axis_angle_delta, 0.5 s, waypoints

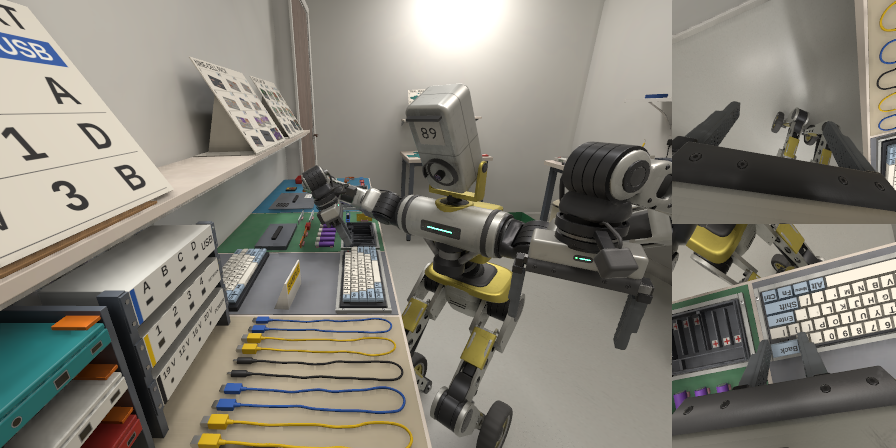R 244 -228 868, -30 32 -90, 73 68 0, 36. L 400 340 954, 0 0 -100, 19 -98 0, 110. Base. Camera 865 384 1239, -64 -68 -35, -72 69 -4

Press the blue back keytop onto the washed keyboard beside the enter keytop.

right position: -0.5 0.2 -0.7; rotation: 0.40 0.51 0.76 0.2; gripper: 3.2
left position: 0.0 0.0 0.0
base: 0.0 0.0 0.0
